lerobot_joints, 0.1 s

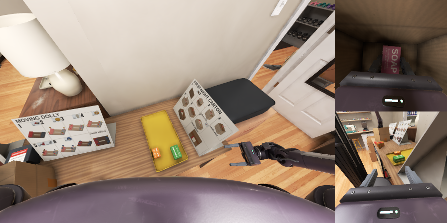R joints 64 77 -132 80 13 79 -145, 286 -327 132, -3 98 -21, 100 4 0, 80. L joints 62 88 -146 56 -19 11 26, 46 808 46, -22 34 -91, 84 55 0, 52. Torso joints 799. Base. Head 0 54. Camera 126 1 750, 59 0 -81, 0 -100 0
{"right_j1.pos": 63.8, "right_j2.pos": 76.8, "right_j3.pos": -132.4, "right_j4.pos": 80.1, "right_j5.pos": 12.9, "right_j6.pos": 79.3, "right_j7.pos": -144.6, "right_grip.pos": 73, "left_j1.pos": 61.5, "left_j2.pos": 88.2, "left_j3.pos": -145.6, "left_j4.pos": 56.0, "left_j5.pos": -19.2, "left_j6.pos": 11.4, "left_j7.pos": 26.0, "left_grip.pos": 47, "t1.pos": 798.9, "forward.pos": 0.0, "left.pos": 0.0, "turn_left.pos": 0.0, "pan.pos": 0.1, "tilt.pos": 54.1}

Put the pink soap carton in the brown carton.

{"right_j1.pos": 63.7, "right_j2.pos": 76.8, "right_j3.pos": -132.4, "right_j4.pos": 80.1, "right_j5.pos": 13.0, "right_j6.pos": 79.3, "right_j7.pos": -144.6, "right_grip.pos": 73, "left_j1.pos": 61.4, "left_j2.pos": 88.1, "left_j3.pos": -145.7, "left_j4.pos": 55.8, "left_j5.pos": -19.1, "left_j6.pos": 11.7, "left_j7.pos": 26.2, "left_grip.pos": 62, "t1.pos": 799.0, "forward.pos": 0.0, "left.pos": 0.0, "turn_left.pos": 0.0, "pan.pos": -0.1, "tilt.pos": 54.1}
